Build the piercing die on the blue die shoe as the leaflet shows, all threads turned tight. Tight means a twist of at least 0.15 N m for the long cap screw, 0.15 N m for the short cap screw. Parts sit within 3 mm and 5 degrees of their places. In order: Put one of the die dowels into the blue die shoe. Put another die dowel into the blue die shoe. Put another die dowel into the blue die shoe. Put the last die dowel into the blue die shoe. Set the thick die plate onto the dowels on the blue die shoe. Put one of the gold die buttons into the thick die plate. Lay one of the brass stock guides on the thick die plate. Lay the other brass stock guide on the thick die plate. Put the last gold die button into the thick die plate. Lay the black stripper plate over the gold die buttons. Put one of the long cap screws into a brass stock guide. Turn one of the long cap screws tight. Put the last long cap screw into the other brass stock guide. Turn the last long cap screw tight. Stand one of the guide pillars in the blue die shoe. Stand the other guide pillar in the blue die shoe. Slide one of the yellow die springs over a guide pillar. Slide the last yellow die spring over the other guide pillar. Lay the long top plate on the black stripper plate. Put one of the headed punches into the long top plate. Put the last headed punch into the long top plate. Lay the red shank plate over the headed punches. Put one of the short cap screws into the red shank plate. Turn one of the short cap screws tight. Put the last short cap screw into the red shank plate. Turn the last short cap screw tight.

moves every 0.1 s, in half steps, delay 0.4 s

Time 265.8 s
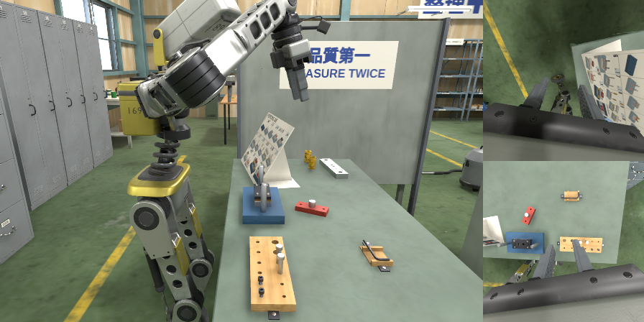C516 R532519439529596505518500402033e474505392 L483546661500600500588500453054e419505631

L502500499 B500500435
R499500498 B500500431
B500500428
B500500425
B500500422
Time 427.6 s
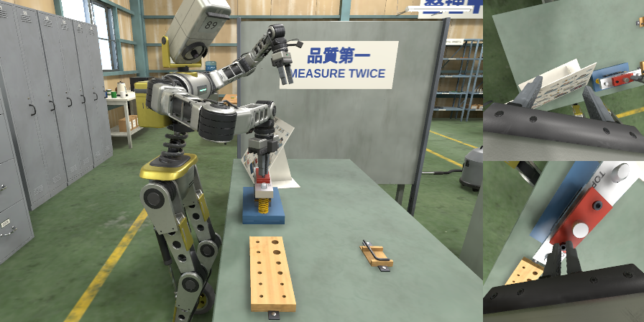C516 R518589503500600501580499560011e484533439 L551519595526596486453500412074e507501659

R500500500500610500500
R500500500500610500500e500506503
R500500500500610500500
R500500500501610501500
R500500500501608501500
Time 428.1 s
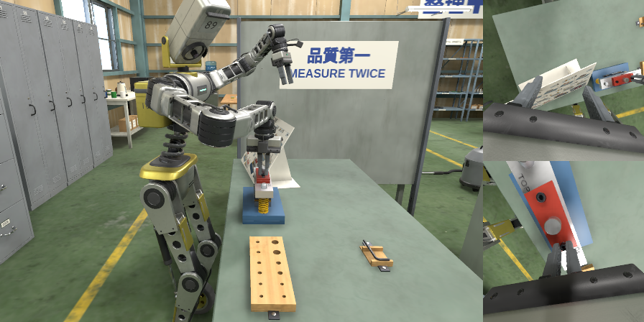C516 R518589503500600500592500461011e484536439 L551519595526596486453500412074e507501659

R500500500500608500500
R500500500499610501500e500504500
R500500500500610503500
R500500500500610500500
R500500500500610500500
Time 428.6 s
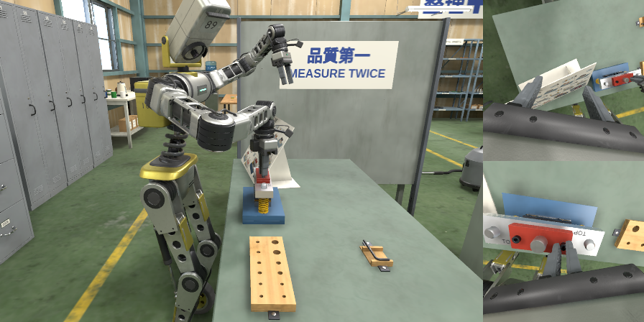C516 R518589503500600501513501401011e483539439 L551519595526596486453500412074e507501659

R500500500500610500500
R500500500500608500500
R500500500501600501500
R500500500501564501500
hold
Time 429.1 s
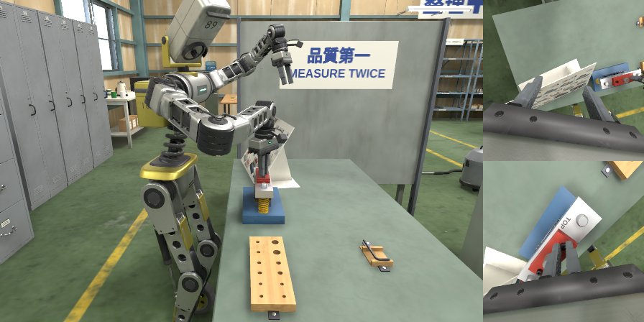C516 R518589503500600500421501439011e483542440 L551519595526596486453500412074e507501659

hold
R500500500500500500500
hold
R500500500500500500510
R500500500500500500508
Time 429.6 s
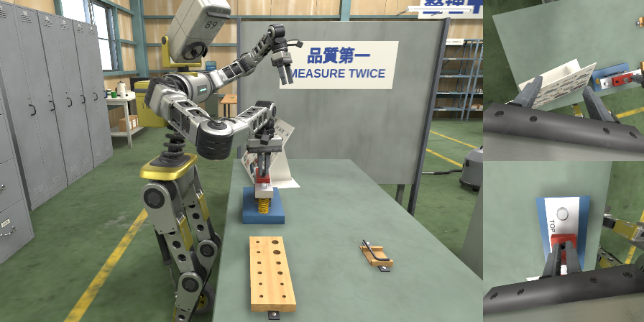C516 R518589503500600501401500483011e482544440 L551519595526596486453500412074e507501659

hold
hold
R500500500500492500500
R500500500500454500500
R500500500500412500500
R500500500500394500500e504480496
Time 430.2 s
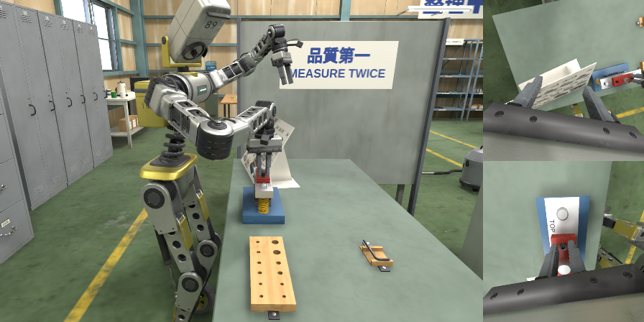C516 R518589503500600501401500483019e482544440 L551519595526596486453500412074e507501659

R500500500500392500500
R500500500500392500500
R500500500501390499500
R500500500501390499500
R500500500500390497500
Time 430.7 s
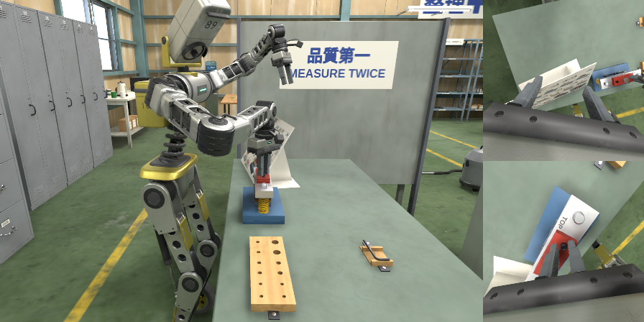C516 R518589503500600501440500420019e483540440 L551519595526596486453500412074e507501659

R500500500499390499500
R500498500500390500500
R500498500500392500500
R500500500500392500500
R500500500501390499500e501486499
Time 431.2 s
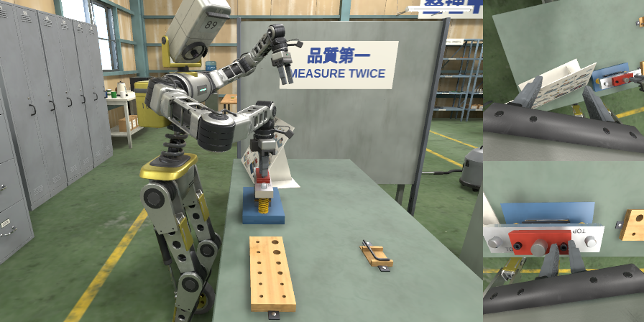C516 R518589503500600500539500408019e483538439 L551519595526596486453500412074e507501659

R500500500501390499500
R499500499500390500500
R500500500500390500500
R500500500500392500500
R500500500500392500500
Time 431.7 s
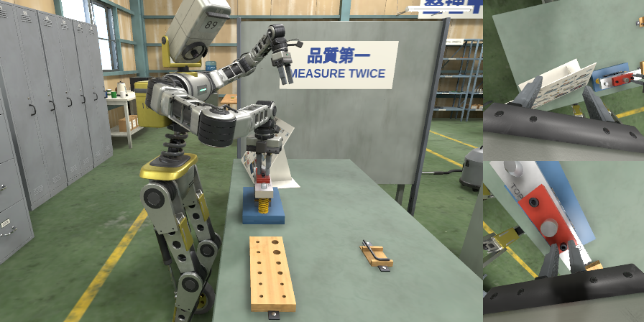C516 R518589503500600501599500487019e484535439 L551519595526596486453500412074e507501659

R500500500501390499500
R500500500501390499500e500486497
R500500500499390499500
R501498501499390499500
R500500500500392500500
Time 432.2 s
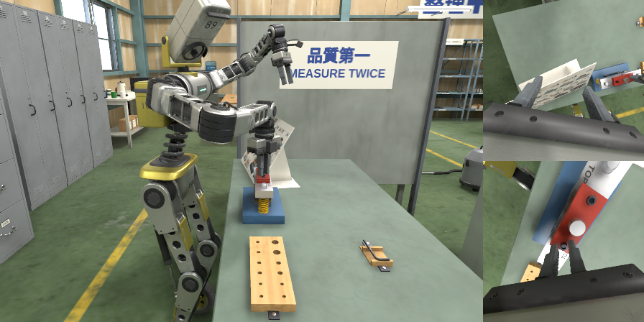C516 R518589503500600501561499579019e484533439 L551519595526596486453500412074e507501659

R500500500500400500500
R500500500500436500500
hold
hold
R500500500500500500482
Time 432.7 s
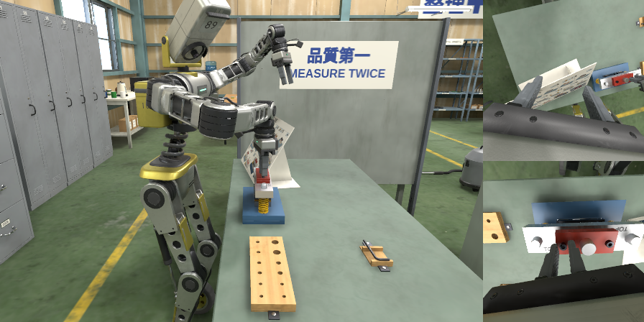C516 R518589503500600501465500594019e485531439 L551519595526596486453500412074e507501659

hold
hold
hold
R500500500500508500500
R500500500500546500500
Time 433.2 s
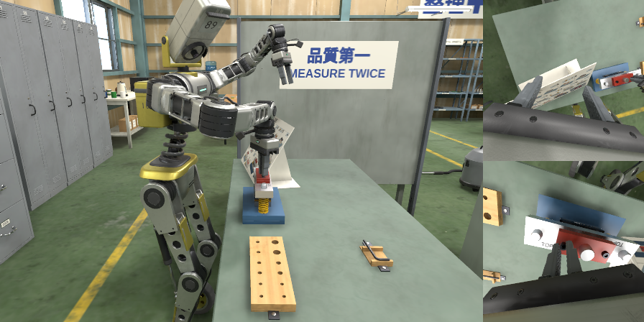C516 R518589503500600501456499590011e485531439 L551519595526596486453500412074e507501659

R500500500500588500500
R500500500500606500500
R500500500501610501500e497500497
R500500500501610501500
R500500500500608500500
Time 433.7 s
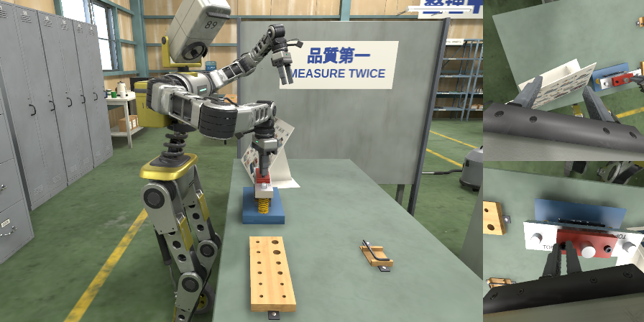C516 R518589503500600500489500599011e484531439 L551519595526596486453500412074e507501659

R500500500500608500500
R500500500501610501500
R500500500500610503500
R500500500499610501500
R500500500500610500500
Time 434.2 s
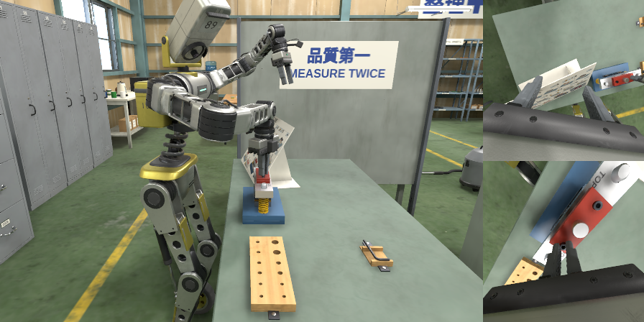C516 R518589503500600501580499560011e484533439 L551519595526596486453500412074e507501659

R500500500500610500500
R500500500500610500500
R500500500500608500500e499506501
R500500500500608500500
R500500500501610501500
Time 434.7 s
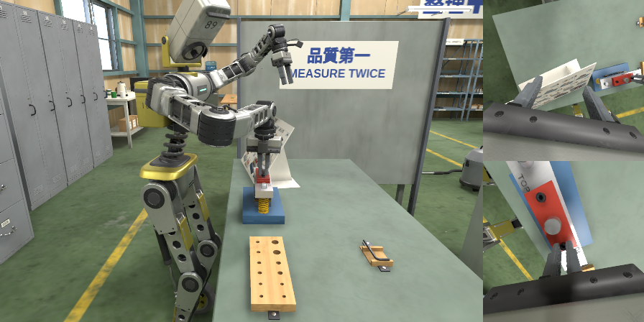C516 R518589503500600501587500452011e484536439 L551519595526596486453500412074e507501659

R500500500500610503500
R500500500499610501500
R500500500500610500500e499502499
R500500500500608500500
R500500500500608500500
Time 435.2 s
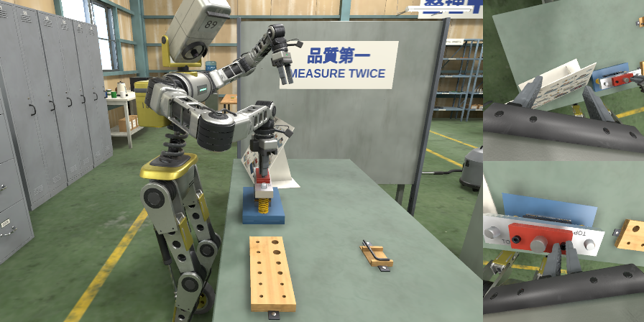C516 R518589503500600501503501400011e483539439 L551519595526596486453500412074e507501659

R500500500501610501500
R500500500500610503500
R500500500499602501500
R500500500500564500500
hold
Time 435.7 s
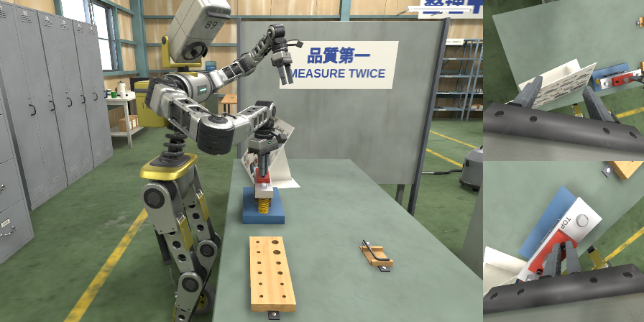C516 R518589503500600501421501439011e483541440 L551519595526596486453500412074e507501659

hold
R500500500500500500500
hold
R500500500500500500510
R500500500500500500508
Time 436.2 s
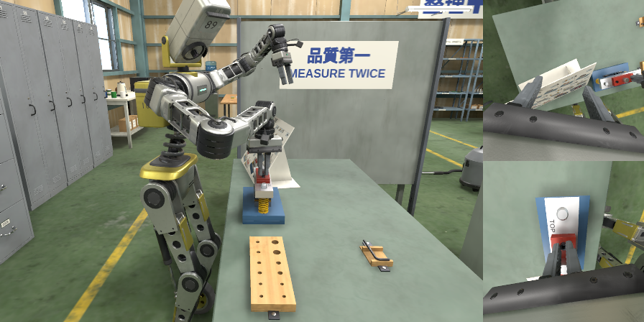C516 R518589503500600501401500483011e482543440 L551519595526596486453500412074e507501659

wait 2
R500500500500492500500
R500500500500454500500
R500500500500412500500
R501500499500394500500
R501500499500392500500
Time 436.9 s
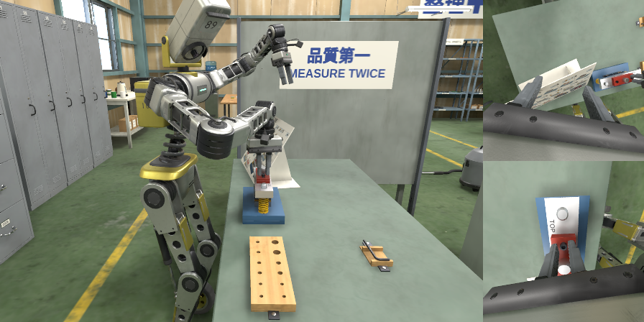C516 R518589503500600501402500483019e482543440 L551519595526596486453500412074e507501659

R500500500501390499500
R500500500501390499500
R499500499499390499500e503482497
R500500500499392499500
R500500500501392499500
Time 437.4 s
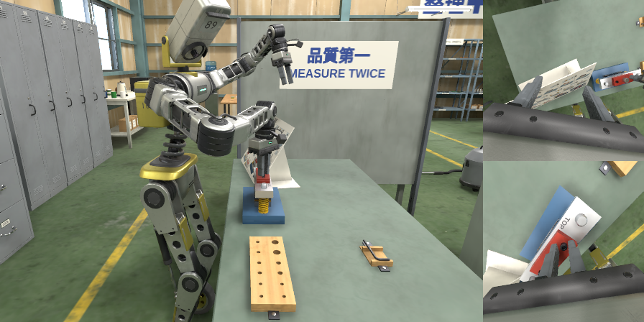C516 R518589503499600501449500414019e483541440 L551519595526596486453500412074e507501659

R500500500500390500500
R500500500500390500500
R500498503500390500500
R500500500501390499500
R500500500501390499500
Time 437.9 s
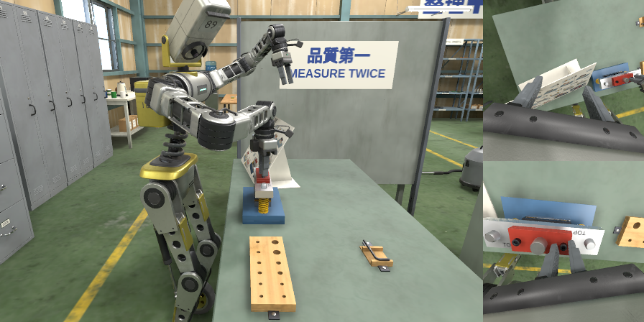C516 R518589502500600501548500412019e483537439 L551519595526596486453500412074e507501659

R500500500500392500500
R500500500500392500500
R500500500500390500500e502484496
R500500500500390500500
R500498500500390500500
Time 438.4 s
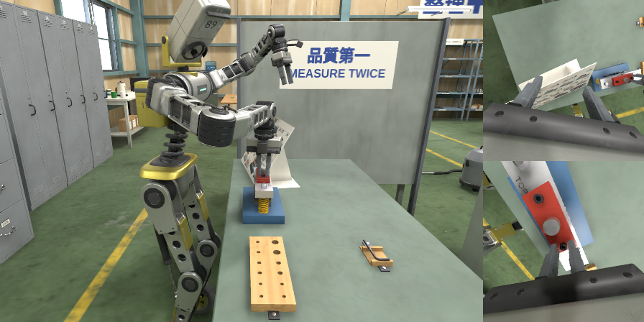C516 R518589503500600501600500498019e484535439 L551519595526596486453500412074e507501659

R500500500501390499500
R500500500501392499500
R500500500499392499500
R500500500499390499500
R500500500500398500500
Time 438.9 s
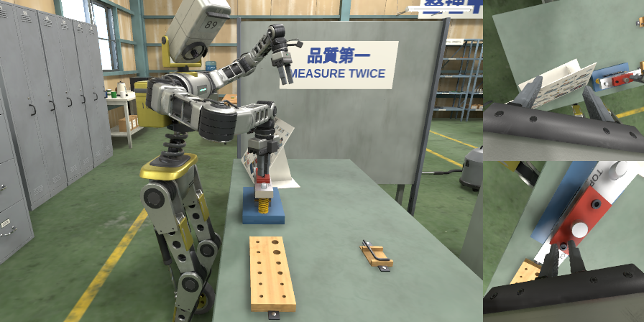C516 R518589503500600501552500585019e484532439 L551519595526596486453500412074e507501659

R500500500500438500500
R500500500500478500500
hold
R500500500500500500482
hold
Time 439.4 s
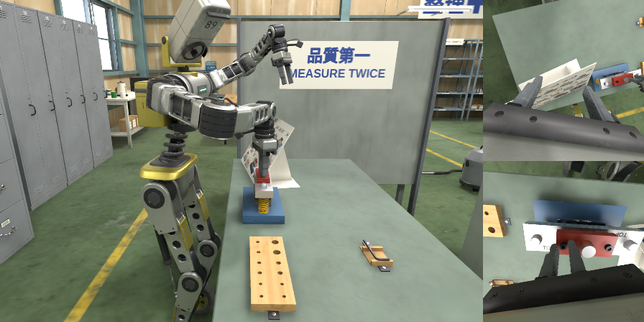C516 R518589503500600501460499592019e485531439 L551519595526596486453500412074e507501659

hold
hold
R500500500500508500500
R500500500500546500500
R500500500500588500500e499500499
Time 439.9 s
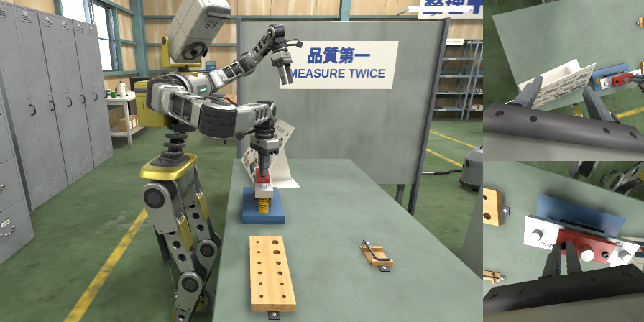C516 R518589503500600501456500590011e485531439 L551519595526596486453500412074e507501659

R500500500500606500500
R500500500501608501500
R500500500501610501500
R500500500500610500500
R500500500500610500500
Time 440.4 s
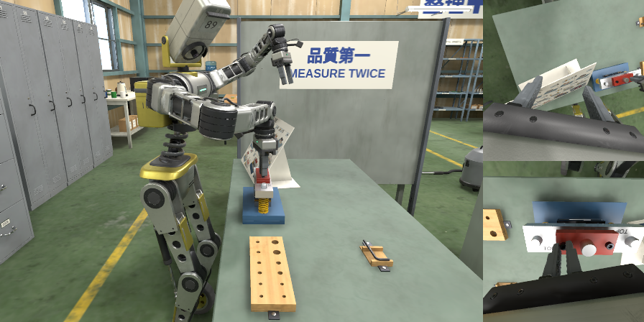C516 R518589503500600500499500600011e484531439 L551519595526596486453500412074e507501659

R500500500501610501500
R500500500501608501500e499502499
R500500500500608500500
R500500500499610501500
R500500500499610501500
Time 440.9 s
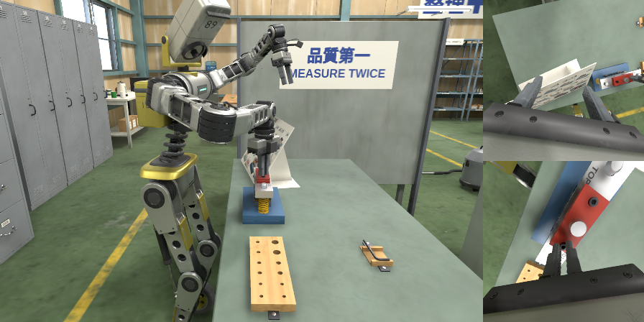C516 R518589503500600501586499551011e484534439 L551519595526596486453500412074e507501659

R500500500500610500500
R500500500500610500500
R500500500500610500500
R500500500501608501500
R500500500501608501500
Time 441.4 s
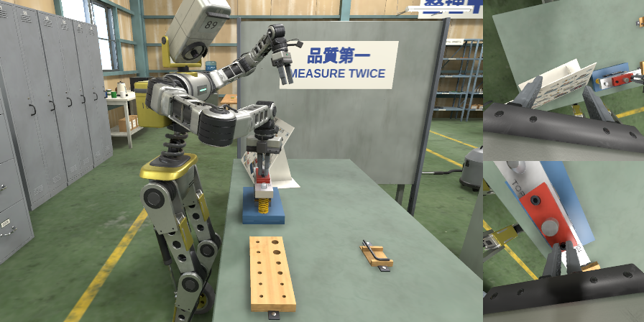C516 R518589503500600500588500452011e484536439 L551519595526596486453500412074e507501659

R500500500499610501500e501502501
R500500500499610501500
R500500500500610500500
R500500500500610500500
R500500500501608501500
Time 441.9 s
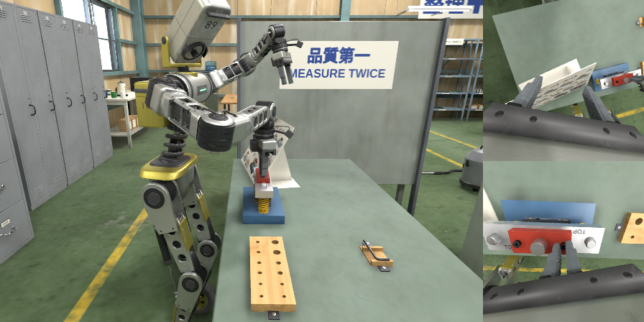C516 R518589503500600501503501400011e483539439 L551519595526596486453500412074e507501659

R500500500501608501500
R500500500499602501500
R500500500499564501500
R500500500500522500500
hold
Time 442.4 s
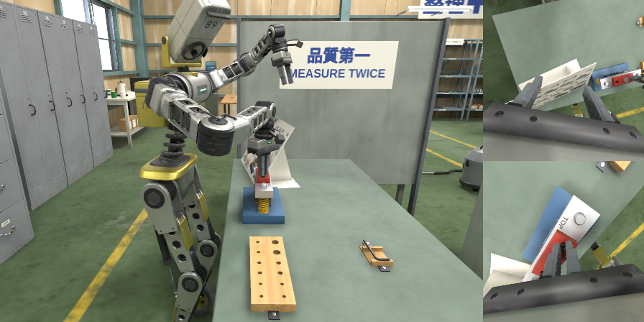C516 R518590503500600501415501447011e482542440 L551519595526596486453500412074e507501659

hold
R500500500500500500510
R500500500500500500508
hold
hold
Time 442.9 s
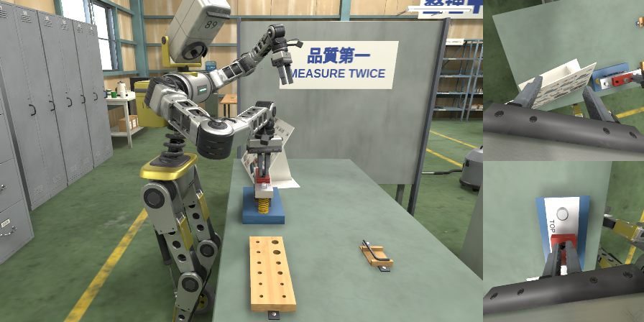C516 R518590503500600500401500483011e482543440 L551519595526596486453500412074e507501659

R500500500500476500500
R500500500500432500500
R500500500500400500500
R500500500500392500500
R500500497500390500500e502484496
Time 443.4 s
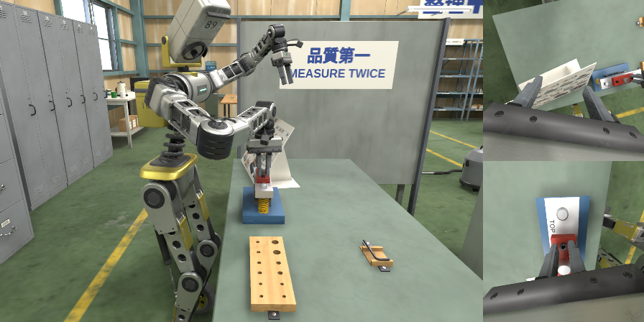C516 R518590503500600500403500476019e482543440 L551519595526596486453500412074e507501659

R500500500501390499500
R500500500501390499500
R500500500500390500500
R500500500500392500500
R500500500501392499500
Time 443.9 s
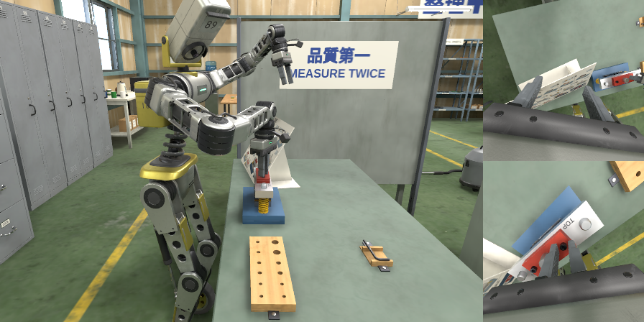C516 R518590503500600501468501405019e483540440 L551519595526596486453500412074e507501659

R500500500501390499500e502482496
R500500500500390500500
R500498500499390499500
R500500500500390500500
R500500500500392500500
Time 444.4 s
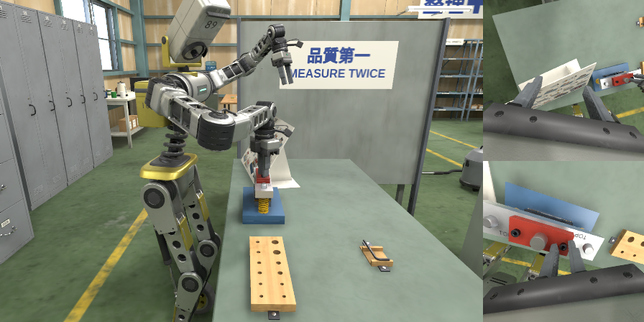C516 R518590503500600501565501424019e483537439 L551519595526596486453500412074e507501659

R500500500501392499500
R500500500501390499500
R500500500500390500500
R500500500500390500500
R500500500500390500500
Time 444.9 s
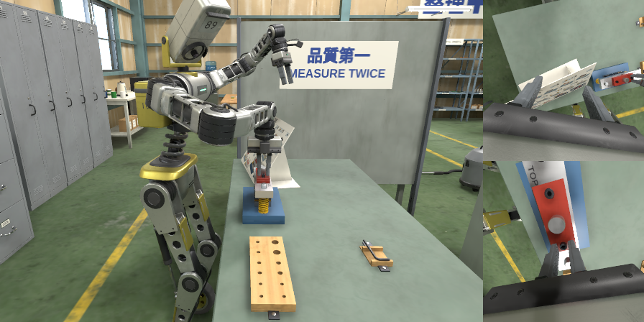C516 R518590503500600501598500518019e484534439 L551519595526596486453500412074e507501659

R500500500500392500500e503488500
R500500500501392499500
R500500500501390499500
R500500500499390499500
R500500500499416499500
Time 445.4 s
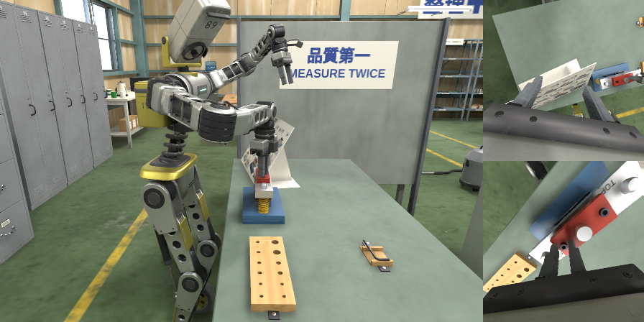C516 R518590503499600501534500594019e484532439 L551519595526596486453500412074e507501659

R500500500500460500500
hold
hold
R500500500500500500482
hold
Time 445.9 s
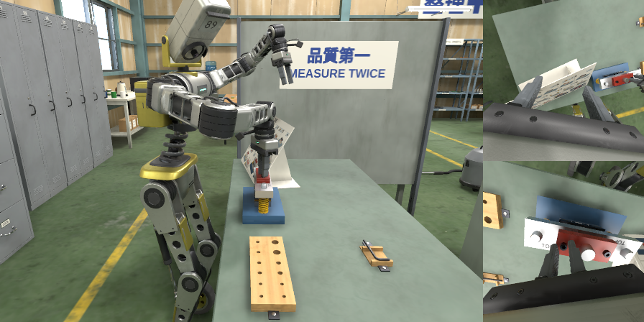C516 R518590503500600501456499590019e484531439 L551519595526596486453500412074e507501659

hold
hold
R500500500500526500500
R500500500500570500500
R500500500500600500500e500500500
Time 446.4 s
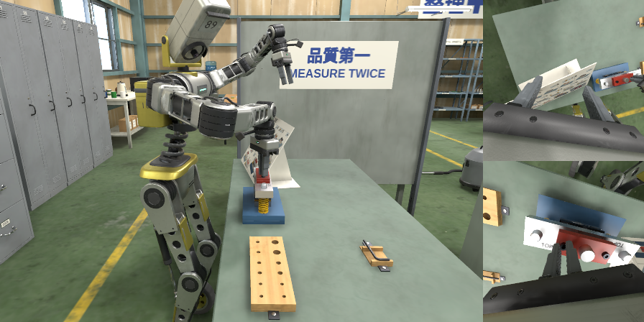C516 R518590503500600501456499590011e484531439 L551519595526596486453500412074e507501659

R500500500500608500500
R500500500500608500500
R500500500501608501500
R500500500501610501500
R500500500499610501500
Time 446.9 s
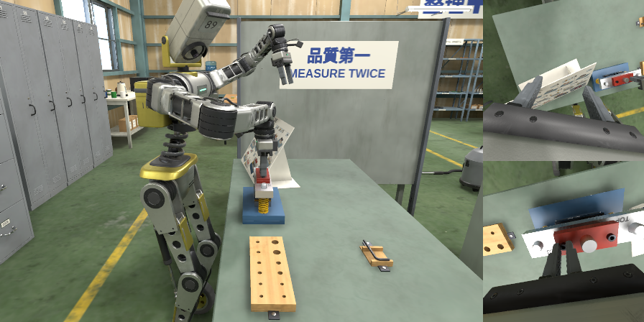C516 R518590503500600501520499598011e484531439 L551519595526596486453500412074e507501659

R500500500499610501500
R500500500500610500500
R500500500500610500500e499502499
R500500500501608501500
R500500500501608501500
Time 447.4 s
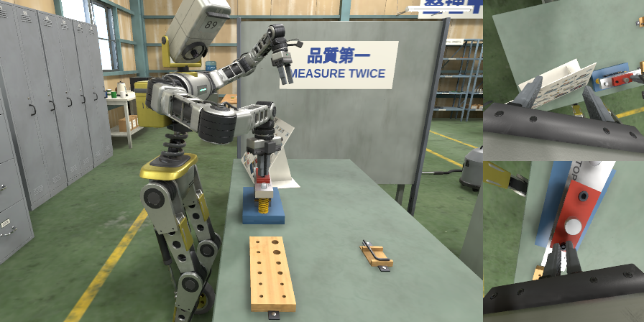C516 R518590503500600500595500532011e484534439 L551519595526596486453500412074e507501659

R500500500500610500500
R500500500500610500500
R500500500499610501500
R500500500499610501500
R500500500500608500500
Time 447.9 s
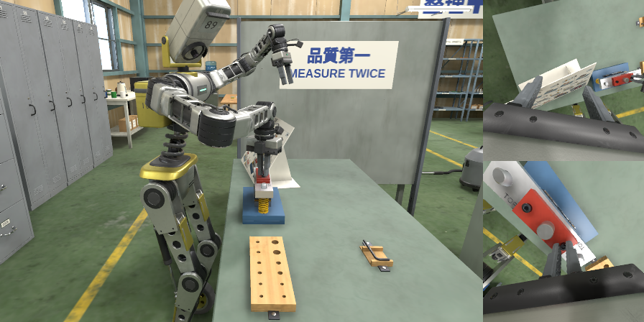C516 R518590503500600501576500435011e483536439 L551519595526596486453500412074e507501659

R500500500500608500500
R500500500501610501500e499506501
R500500500501610501500
R500500500500610500500
R500500500500610500500
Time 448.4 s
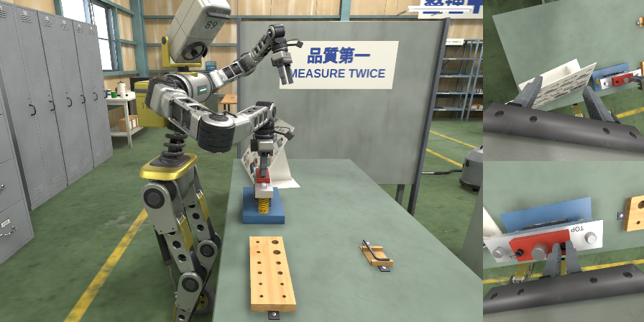C516 R518590503500600500482500402011e483540440 L551519595526596486453500412074e507501659

R500500500500610500500
R500500500501584501500
R500500500501540501500
hold
hold
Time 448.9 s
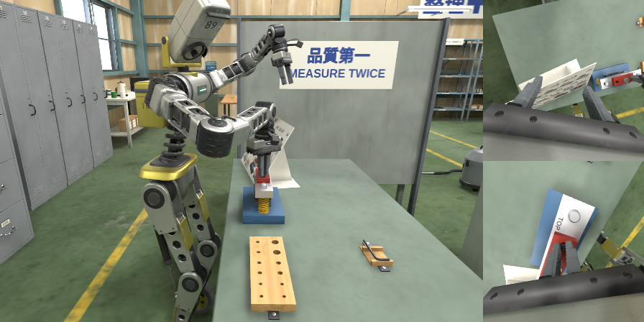C516 R518590503500600501406501466011e482543440 L551519595526596486453500412074e507501659

R500500500499500501510
R500500500499500501508
hold
hold
R500500500501492499500
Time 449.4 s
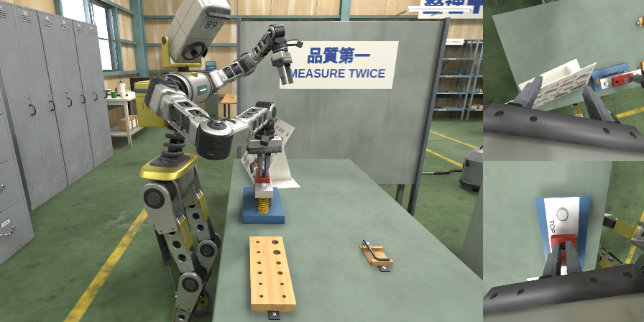C516 R518590503500600501401500484016e482544440 L551519595526596486453500412074e507501659

R500500500501452499500
R500500500500412500500
R500500500499394499500e503480494
R500500500500392500500
R500500500500392500500
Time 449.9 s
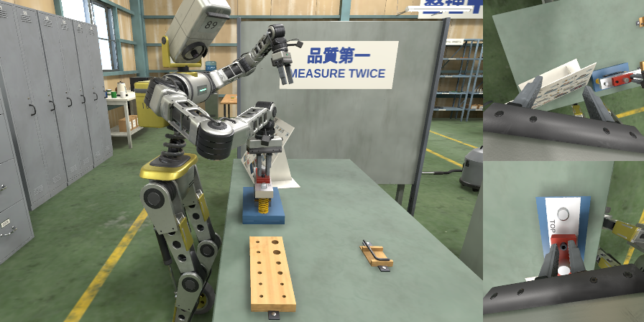C516 R518590503500600501405500468019e482543440 L551519595526596486453500412074e507501659

R500500500501390499500
R500500500501390499500
R500500500500390500500
R500500500499390499500
R500500500501390499500
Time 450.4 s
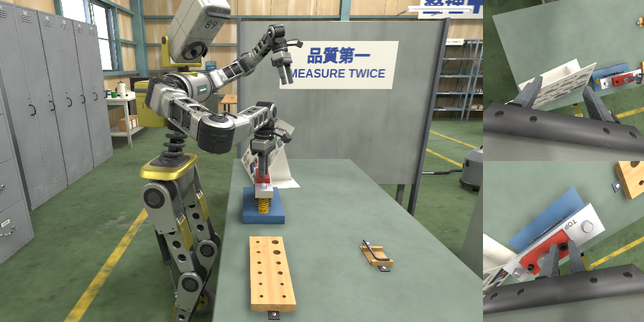C516 R518590503500600501478501403019e483539439 L551519595526596486453500412074e507501659

R500500500501392499500
R500500500500392500500
R500500500500390500500e504484499
R500500500500390500500
R500498500500392497500
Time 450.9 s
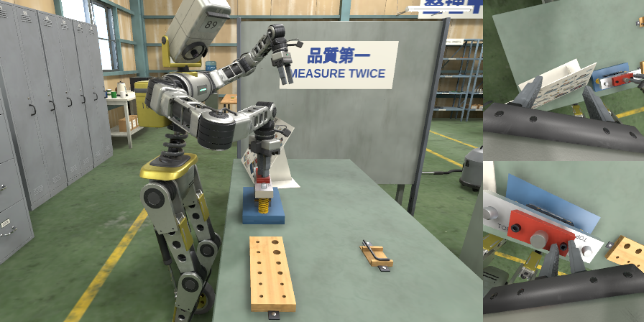C516 R518590503500600501573501431019e483537439 L551519595526596486453500412074e507501659

R500500500501390499500
R500500500500390500500
R500500500500392500500
R500500500500390500500
R500500500500390500500
